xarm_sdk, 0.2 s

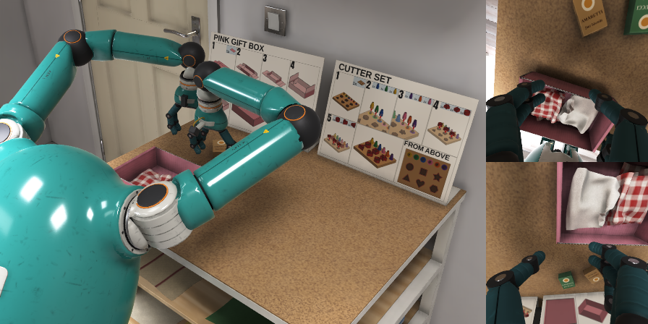R 480 -73 147, 14 8 -99, -5 100 7, 66, tips 0 -42 145, 12 41 146, -12 41 147. L 545 57 138, 0 9 -100, 18 -98 -9, 67, tips 0 43 145, 12 -41 146, -12 -41 146. Base. Camera -532 -822 897, 71 46 -53, 54 -84 0
right.set_servo_cartesian([479.6, -73.5, 147.3, 176.0, 8.4, -177.7])
right.set_gripper_position(446)
right.move_thumb(0.0, -42.3, 145.3)
right.move_index(11.5, 40.7, 146.2)
right.move_middle(-11.5, 41.2, 146.5)
left.set_servo_cartesian([544.8, 57.1, 138.3, -175.0, -1.0, 10.2])
left.set_gripper_position(451)
left.move_thumb(0.0, 42.6, 145.4)
left.move_index(11.5, -41.1, 146.2)
left.move_middle(-11.5, -41.5, 146.4)
base.move(0.0, 0.0, 0.0)

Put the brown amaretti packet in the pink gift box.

right.set_servo_cartesian([512.3, -89.5, 144.8, 176.6, 9.6, -175.1])
right.set_gripper_position(474)
right.move_thumb(0.0, -43.6, 145.3)
right.move_index(11.5, 42.5, 146.2)
right.move_middle(-11.5, 42.9, 146.5)
left.set_servo_cartesian([571.0, 55.8, 133.5, -175.8, -2.8, 16.1])
left.set_gripper_position(482)
left.move_thumb(0.0, 44.3, 145.4)
left.move_index(11.5, -43.6, 146.1)
left.move_middle(-11.5, -43.2, 146.4)
base.move(-0.1, -0.1, 0.0)
